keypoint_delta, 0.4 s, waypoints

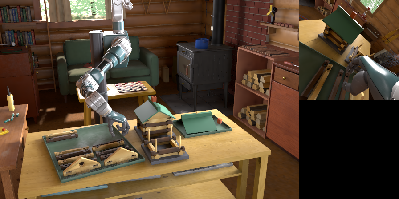R -167 705 1470, 0 100 0, 94 0 34, 34, tips 15 22 124, 24 71 126, 6 71 125, -10 40 66, -22 39 59. Base. Camera 810, -1 34 94, 100 2 0

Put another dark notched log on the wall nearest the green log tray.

R439514486502501524499500477t500500500i500500500m500500500r500500500l500501500 B500500500
